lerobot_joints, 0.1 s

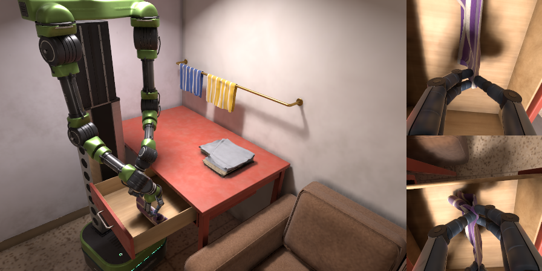R joints -9 0 72 42 -64 94, 447 -94 764, 1 0 -100, -19 -98 0, 0, tips 0 -5 142, 12 8 145, -12 8 145. L joints -44 -7 80 40 -56 106, 289 -62 764, 0 1 -100, -18 -98 -1, 1, tips 0 7 142, 12 -10 145, -12 -11 145. Torso joints 758. Base. Camera 1246 -759 1747, -54 69 -47, 77 63 4
{"right_j1.pos": -9.3, "right_j2.pos": 0.3, "right_j3.pos": 72.4, "right_j4.pos": 42.2, "right_j5.pos": -63.6, "right_j6.pos": 93.8, "right_grip.pos": 0, "right_thumb_x.pos": 0.0, "right_thumb_y.pos": -5.1, "right_thumb_z.pos": 141.8, "right_index_x.pos": 11.5, "right_index_y.pos": 7.7, "right_index_z.pos": 145.1, "right_middle_x.pos": -11.5, "right_middle_y.pos": 8.4, "right_middle_z.pos": 144.9, "left_j1.pos": -44.3, "left_j2.pos": -7.0, "left_j3.pos": 80.3, "left_j4.pos": 39.7, "left_j5.pos": -55.9, "left_j6.pos": 105.9, "left_grip.pos": 1, "left_thumb_x.pos": 0.0, "left_thumb_y.pos": 7.2, "left_thumb_z.pos": 142.0, "left_index_x.pos": 11.5, "left_index_y.pos": -10.3, "left_index_z.pos": 145.2, "left_middle_x.pos": -11.5, "left_middle_y.pos": -10.9, "left_middle_z.pos": 145.2, "t1.pos": 757.9, "forward.pos": 0.0, "left.pos": 0.0, "turn_left.pos": 0.0}

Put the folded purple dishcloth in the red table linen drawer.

{"right_j1.pos": -6.5, "right_j2.pos": 0.3, "right_j3.pos": 70.2, "right_j4.pos": 42.9, "right_j5.pos": -63.7, "right_j6.pos": 89.9, "right_grip.pos": 0, "right_thumb_x.pos": 0.0, "right_thumb_y.pos": 10.4, "right_thumb_z.pos": 133.8, "right_index_x.pos": 11.5, "right_index_y.pos": -6.9, "right_index_z.pos": 138.1, "right_middle_x.pos": -11.5, "right_middle_y.pos": -5.6, "right_middle_z.pos": 138.8, "left_j1.pos": -47.1, "left_j2.pos": -4.6, "left_j3.pos": 75.4, "left_j4.pos": 40.5, "left_j5.pos": -52.2, "left_j6.pos": 106.3, "left_grip.pos": 0, "left_thumb_x.pos": 0.0, "left_thumb_y.pos": -7.9, "left_thumb_z.pos": 134.0, "left_index_x.pos": 11.5, "left_index_y.pos": 5.2, "left_index_z.pos": 138.2, "left_middle_x.pos": -11.5, "left_middle_y.pos": 3.0, "left_middle_z.pos": 138.8, "t1.pos": 757.9, "forward.pos": 0.0, "left.pos": 0.0, "turn_left.pos": 0.0}
